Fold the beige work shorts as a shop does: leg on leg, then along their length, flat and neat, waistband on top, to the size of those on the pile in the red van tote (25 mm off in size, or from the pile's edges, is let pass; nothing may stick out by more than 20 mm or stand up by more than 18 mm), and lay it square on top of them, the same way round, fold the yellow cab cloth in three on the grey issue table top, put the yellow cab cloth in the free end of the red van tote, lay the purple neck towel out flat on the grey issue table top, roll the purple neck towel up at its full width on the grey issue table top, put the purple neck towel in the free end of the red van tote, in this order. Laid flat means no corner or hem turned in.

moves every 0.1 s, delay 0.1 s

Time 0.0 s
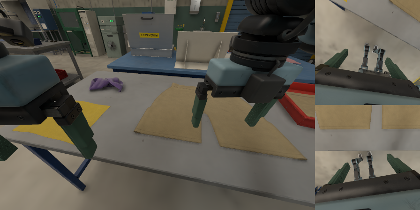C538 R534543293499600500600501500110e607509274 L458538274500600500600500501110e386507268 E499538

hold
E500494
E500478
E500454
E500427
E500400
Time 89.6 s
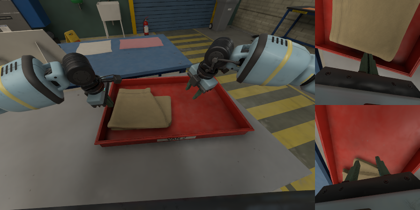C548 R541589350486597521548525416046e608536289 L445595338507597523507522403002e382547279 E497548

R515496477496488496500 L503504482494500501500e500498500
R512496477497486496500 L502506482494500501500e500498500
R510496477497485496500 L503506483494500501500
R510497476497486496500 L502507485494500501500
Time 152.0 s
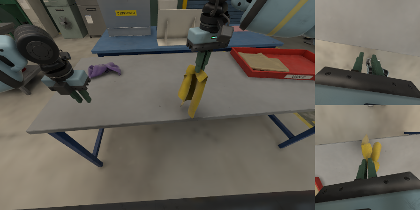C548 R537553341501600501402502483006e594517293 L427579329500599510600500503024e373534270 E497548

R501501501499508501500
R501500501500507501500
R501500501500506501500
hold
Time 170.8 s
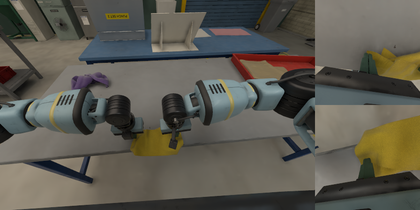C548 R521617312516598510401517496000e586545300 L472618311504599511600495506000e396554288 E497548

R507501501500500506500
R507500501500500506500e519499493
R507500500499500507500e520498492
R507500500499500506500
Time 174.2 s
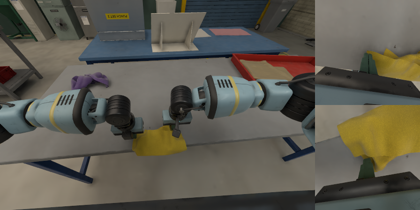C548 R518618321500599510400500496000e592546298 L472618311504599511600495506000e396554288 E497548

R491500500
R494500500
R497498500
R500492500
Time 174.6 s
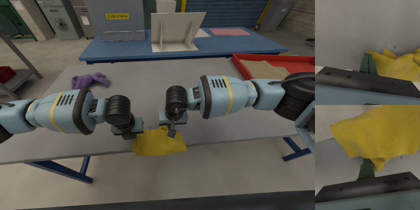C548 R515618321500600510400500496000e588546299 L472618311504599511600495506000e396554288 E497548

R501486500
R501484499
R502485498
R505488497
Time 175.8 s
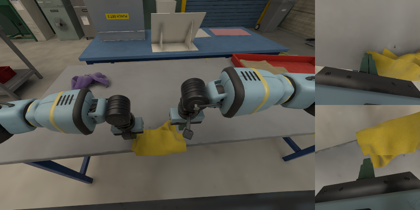C548 R525606314500599510400500496000e600540295 L472618311504599511600495506000e396554288 E497548

hold
hold
hold
hold
hold
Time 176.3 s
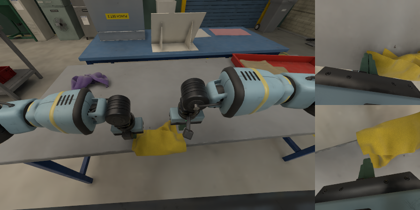C548 R525606314500599510400500496000e600540295 L472618311504599511600495506000e396554288 E497548

hold
hold
hold
R502500498499493500530 L500493500500500502530
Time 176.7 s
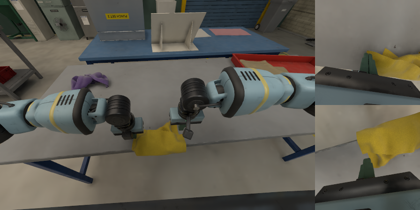C548 R525606314500599510400500496000e600540295 L472618311504599511600495506000e396554288 E497548

R503499497499487500500e504496498 L500485500499501503500
R503499497499485500500 L500484501500504503500
R503499497499484500500 L500489500500507503500e503489503
R502499497499484500500 L500493500500512502500e502490502
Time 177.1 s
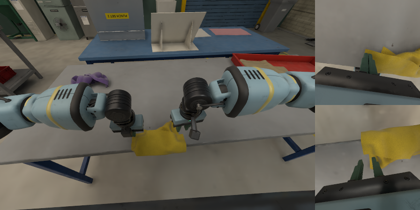C548 R526606313498600509402500478030e601539294 L471612311501599510600499502000e397551289 E497548

R502500498499484499500 L501496500499516501500
R501501498499484499500 L500497500499518501500
R501500499499484499500 L501496500500518500500
R501500498499483499500 L501497500500518500500
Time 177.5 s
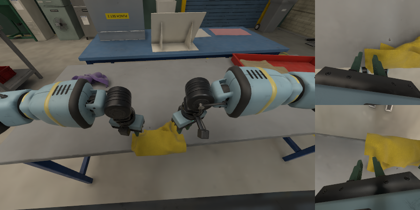C548 R526606312497600507410501455030e602539293 L472611311501600509598501478030e397548289 E497548

R501500499500483499500 L501497500499518500500
R501500499500484499500 L501497500499519501500
R501500499499484499500 L500497500500519501500
R501500498499484499500 L500497500500518501500
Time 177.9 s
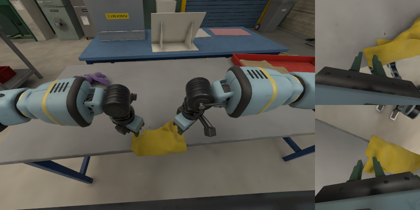C548 R527606312498600505424502435030e603539293 L472609311503600508588501452030e397547289 E497548

R501500498499484500500 L500498499499518500500e500494500
R501501499499484500500 L501498499499518500500
R501501499499484499500 L501498500500518500500
R501501499500483499500e497496501 L501498500500518501500
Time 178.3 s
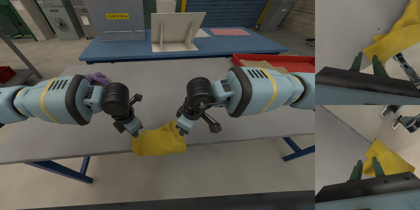C548 R527606311497600503442501418030e603539293 L472608311505600506572501430030e396546289 E497548

R500500499500483499500 L500499500500518501500
R500501499499484499500 L500499500499518500500
R501501499499484499500 L500499500499518500500
R501501500499484499500 L500499500499518501500
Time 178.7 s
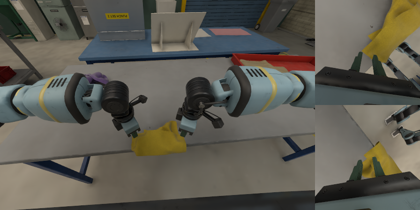C548 R527606311498600502464501407030e602538293 L473608311505600504551501414030e396545289 E497548

R501501500500484499500 L501499499500518501500
R500502499500484499500 L501499500500518500500
R500502499499483499500 L500500500500519500500e500496500
R500502500499483499500 L500500500499519501500
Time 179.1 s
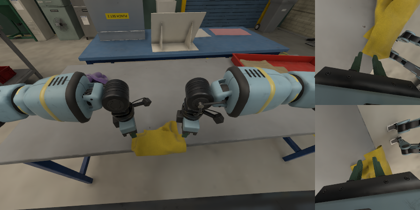C548 R527607310499600501488501401030e602538293 L473607310506600502525500403030e397545289 E497548

R500502500499485500500 L500500499499517501500
R500501500500491500500 L500500499500510500500
R500500500 L500500500
hold
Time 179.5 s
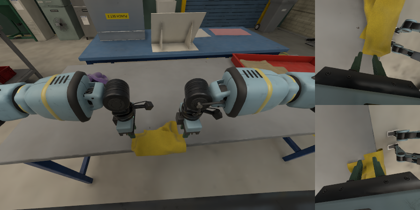C548 R528607310500600500505500400030e602539293 L473607310505600500506500400030e397544289 E497548

L500500500500500500500
R500500500500500500497 L500500500500500500497
R500503499500500500497 L500503500
R501506499 L500506499500500501500
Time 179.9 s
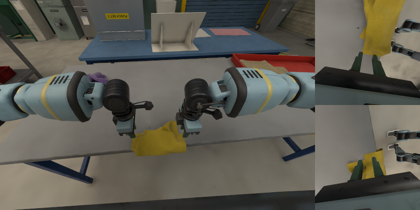C548 R528608310500600500505500400027e602539293 L473608310505600500506500400027e397544289 E497548

R501509498 L500509499
R501511498 L500511499500500502500
R501513497 L500513498
R501513498 L500513498500500502500
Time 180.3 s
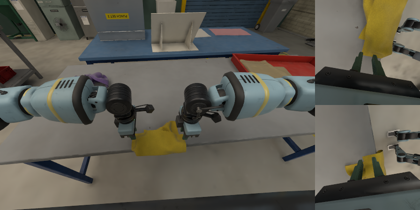C548 R528612310500600500505500400027e602541293 L473612310503600500505500400027e398546290 E497548

R500512498 L500512499500500502500
R500512498 L500511499
R501510498 L500510499500500501500
R501508499 L500508499
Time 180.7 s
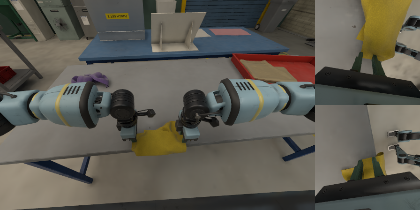C548 R528617309500600500505500400027e602544293 L473617309501600500505500400027e399549290 E497548

Re498498501 L500505499
R500502499 L500502500
hold
hold
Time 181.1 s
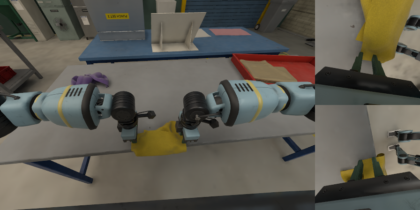C548 R528618309500600500505501400027e601544294 L473618309501600500505500400027e400550290 E497548

L500502500500500501500
R500502500500500500497 L500502500500500501497
hold
R501502500500500500497
L499502500500500500497
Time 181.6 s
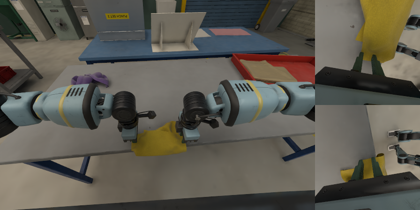C548 R528618308500600500505500400024e601544294 L473618309500600500505500400024e400550291 E497548

R500502501500500499497
L500502500500500500497
R500502501500500500497
L500502500500500500497
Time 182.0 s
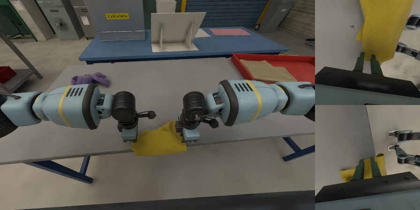C548 R528618308500600500505500400019e601544294 L473618309500600500505500400019e400550291 E497548

R501502500500500500497
L499501501500500500497
R500502501500500500497
L499502501500500500497
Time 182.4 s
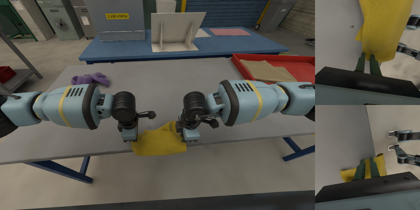C548 R528618308500600500505500400015e602544294 L473618309500600500505500400014e400550291 E497548

R500502500500500500497
L500501500500500500497
R501502501500500500497
L500502500500500500497
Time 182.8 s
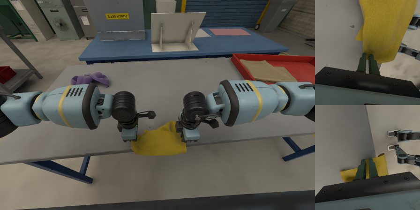C548 R528618308500600500505500400010e602544294 L473618309500600500505500400009e400550291 E497548

R500502501500500499497
L499501500500500500497
R500502500
hold
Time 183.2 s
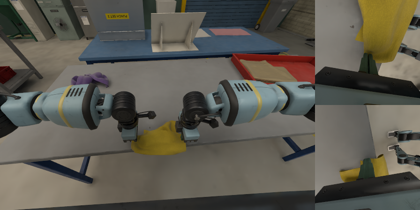C548 R528618309500600500505500400000e601544294 L473618309500600500505500400002e400550291 E497548

L500502500500500500507
hold
hold
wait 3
R500497501500500500534
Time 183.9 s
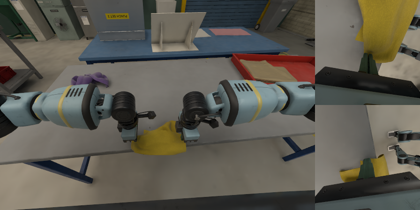C548 R528618308500600500505500400000e601544294 L473618309500600501505501400002e400550291 E497548

R500493501
R500493501
R500495500
R501498498
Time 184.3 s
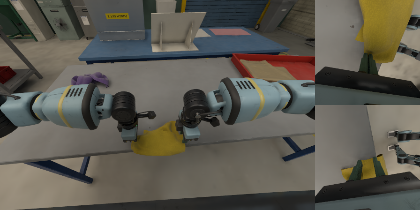C548 R528616309500600500505500400034e602543294 L473618309500600500505500400002e400550291 E497548

R501499497
R501500496
R500500495
R500500496
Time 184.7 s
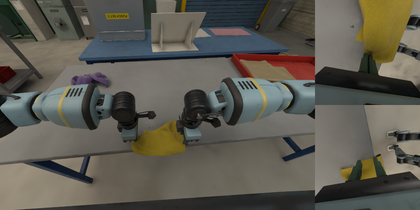C548 R528615307500600500505500400034e602542293 L473618309500600500505500400002e400550291 E497548

R500501497
R500503499
R500505500499500500500
R500507500
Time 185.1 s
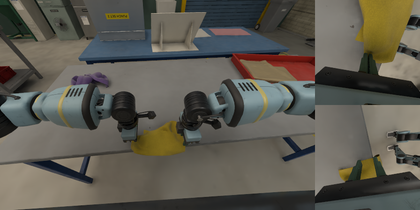C548 R528616306500600500505500400034e602543293 L473618309500600500505500400002e400550291 E497548

R500508500
R500506500
hold
hold
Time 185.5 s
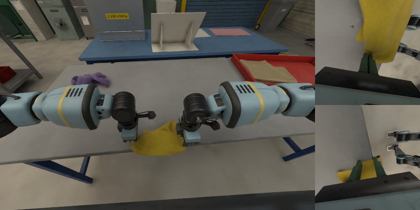C548 R528618306500600500505500400034e602544293 L473618309500600501505501400002e400550291 E497548

hold
R500501501497500500500 L499500501
R500501501496500500500 L499498502
R500500502495500500500 L500496504
R500500502495500499500 L500496505
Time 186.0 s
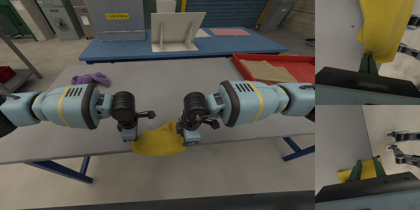C548 R528618306500600497505497400034e602544293 L473618309500600500505500400002e400549290 E497548

R500501504 L500497505e501494501
R501501507 L500498506
R502501509499500500500 L500498507
R502501510 L501498507
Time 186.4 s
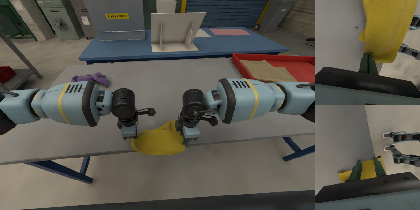C548 R528618308501600493505493400034e601544294 L473616311500600500505500400002e401548291 E497548

R502501510 L501498507
R503501510 L501499507
R503501509 L500500506
R502501508 L500500505
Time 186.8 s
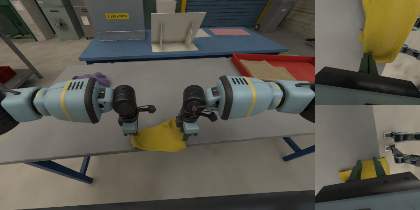C548 R529618312501600492506492400034e601545294 L473616314500600500505500400002e401548291 E497548

R501501505
hold
hold
hold
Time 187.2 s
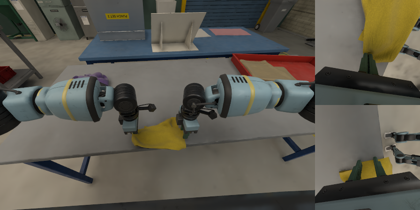C548 R530618314501600492506492400034e600545294 L473616316500600500505500400002e402548292 E497548

hold
hold
L500501501
L500502501
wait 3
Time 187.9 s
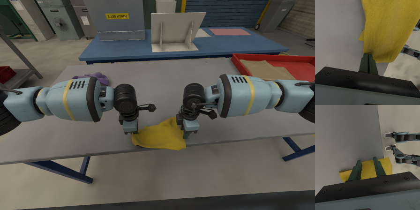C548 R530618314501600492506492400034e600545294 L473616316500600500505500400002e402548292 E497548

R500502500502500500500
R500503500504500501500
R500503500505500501500
R501503500505500500500 L500500500
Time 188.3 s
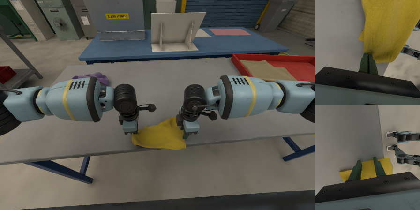C548 R530618314500600496506496400034e601545294 L473616316500600500505500400002e402548292 E497548

R500502501503500500500
R500502500
hold
L500500500
R501502500500500500497
hold
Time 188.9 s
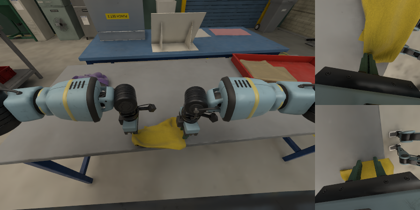C548 R530618314500600500506500400034e602545293 L473616316500600500505500400002e402548292 E497548

R501502500500500499497
R500502500499500499497
hold
R500502500499500500497
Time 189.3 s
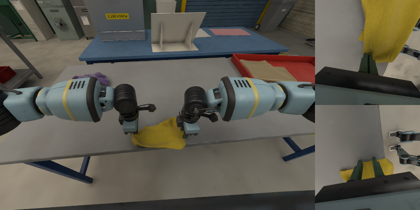C548 R530618315500600500506500400028e602545293 L473616316500600500505500400002e402548292 E497548

hold
R501502499500500500497
hold
R500502499500500500497
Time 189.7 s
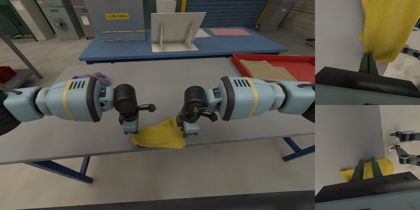C548 R530618315500600499506499400023e602545293 L473616316500600500505500400002e402548292 E497548

R500502500
R500502500500500500497
hold
R500502499499500500497
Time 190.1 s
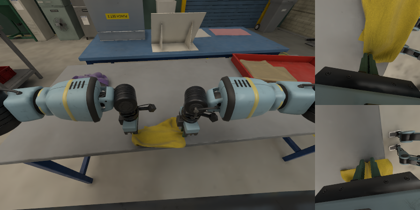C548 R530618315500600500505500400017e602545293 L473616316500600500505500400002e402548292 E497548

hold
R500502500500500500497
hold
R501502499500500500497
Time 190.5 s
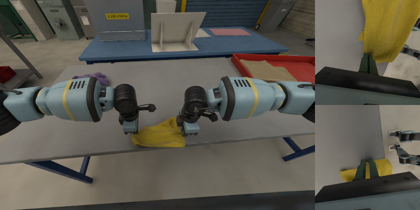C548 R530618315500600499505499400012e602545293 L473616316500600500505500400002e402548292 E497548

hold
R500502500500500499497
R500502500
hold
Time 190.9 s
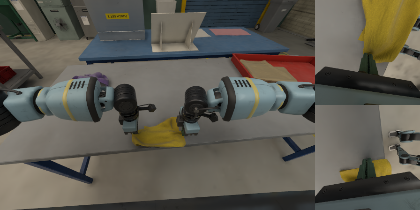C548 R530618315500600500505500400003e602545293 L473616316500600500505500400002e402548292 E497548

hold
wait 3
R501496500 L500494500
R501490501e501491500 L500488500
R501483503 L500482500
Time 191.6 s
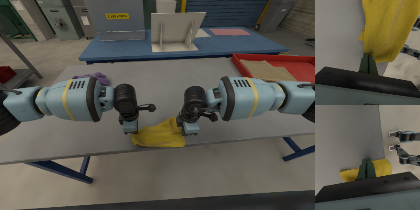C548 R530618314500600499505499400003e602544293 L473615315500600500505500400002e402547291 E497548

R500480503 L500480500
R500478503 L499478500
R500476504 L499477500
R500474504501500500500 L499475501500499500500e498484499
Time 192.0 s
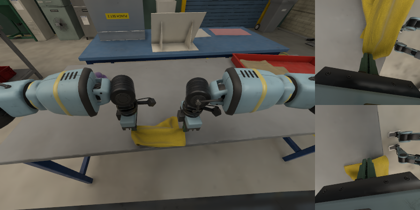C548 R530609316500600500505500400003e602539293 L473607315500600500505500400002e401543291 E497548

R499473504502500500500 L498474502502499500500
R498472505502500500500 L498473501502500499500
R497471505502500500500 L497472501502500499500
R496469505502500500500 L496471503502500499500
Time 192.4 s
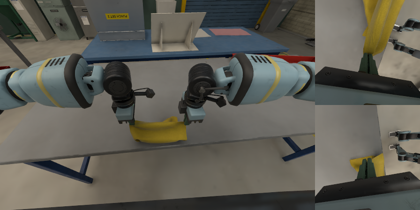C548 R530598317500600502505502400003e602534293 L472596316501600502506502400002e399537291 E497548

R496469506503500500500 L496470503503500499500
R496469506503500500500e497481498 L495470503503500499500e497491497
R496469505503500500500 L495470504503500499500e495483495
R496468505502500500500 L495469504502500499500e495480495
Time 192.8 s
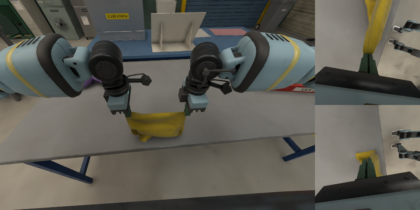C548 R528584320500600506505506400003e601527292 L471583317503600507506506400002e397532289 E497548

R496467505503500500500e498491499 L496468504502500499500e496482495
R496468505503500500500e496486498 L496470503502500499500e497486496
R496468505503500500500e495481497 L496469503503500499500e497485495
R496468505503500500500e495482497 L496468503503500499500
